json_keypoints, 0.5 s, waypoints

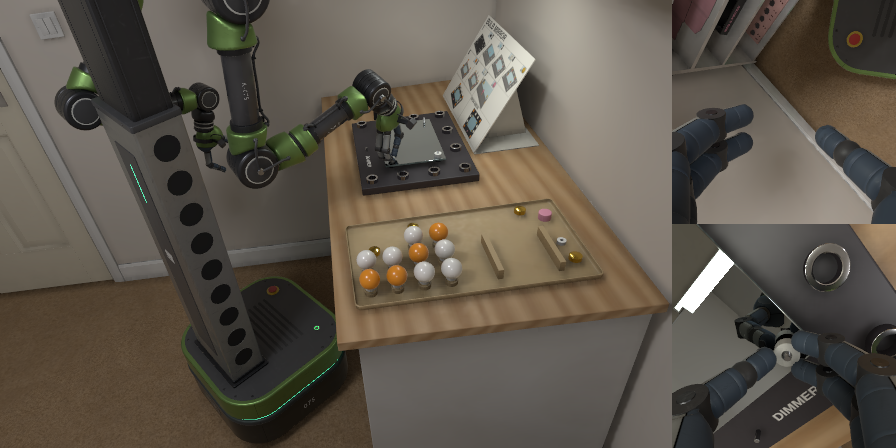R 428 -269 865, 0 0 -100, -97 -22 0, 10, tips 0 -14 145, 12 14 147, -12 12 147. L 163 220 790, 39 0 -92, -92 0 -39, 46, tips 0 32 145, 12 -31 147, -12 -30 147. Base. Camera -439 -1171 1594, 46 65 -61, 75 -65 -12
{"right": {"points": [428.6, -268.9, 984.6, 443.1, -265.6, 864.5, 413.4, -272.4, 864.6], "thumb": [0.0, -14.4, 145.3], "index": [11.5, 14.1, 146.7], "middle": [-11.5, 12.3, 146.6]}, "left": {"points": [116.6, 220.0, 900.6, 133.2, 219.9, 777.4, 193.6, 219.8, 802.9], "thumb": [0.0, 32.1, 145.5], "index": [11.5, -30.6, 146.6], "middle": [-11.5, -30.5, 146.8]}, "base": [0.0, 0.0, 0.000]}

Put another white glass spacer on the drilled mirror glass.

{"right": {"points": [428.6, -268.9, 980.4, 438.1, -266.8, 860.3, 418.6, -271.3, 860.4], "thumb": [0.0, -12.2, 144.5], "index": [11.5, 11.3, 145.8], "middle": [-11.5, 10.6, 145.9]}, "left": {"points": [116.5, 219.8, 900.6, 133.1, 219.9, 777.3, 193.6, 219.7, 803.0], "thumb": [0.0, 32.8, 145.9], "middle": [-11.5, -30.9, 146.5]}}
